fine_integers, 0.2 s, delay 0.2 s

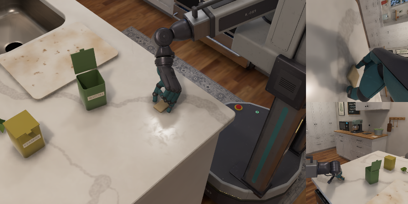R 121 586 13, 0 56 -83, -100 -1 -1, 29, tips 14 15 122, 15 82 123, 6 36 87, -8 32 79, -18 32 71. Camera -460 1223 991, 47 -47 -75, -70 -72 2
12073,58585,1329,-18953,18628,5709,2936,1407,1466,12175,1518,8177,12309,625,3627,8688,-827,3151,7856,-1822,3232,7052

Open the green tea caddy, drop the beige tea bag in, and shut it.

12110,58630,1176,-18967,18639,5726,1964,1541,1884,12188,1600,7756,12317,625,3626,8587,-826,3137,7825,-1765,3207,7003
